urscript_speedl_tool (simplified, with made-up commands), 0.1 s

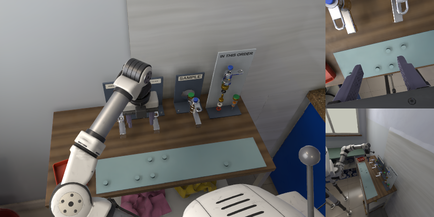R -53 728 553, 1 100 0, 98 -1 18, 60. Base. Camera 924, 2 76 64, 100 -3 0

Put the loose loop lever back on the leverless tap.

halt
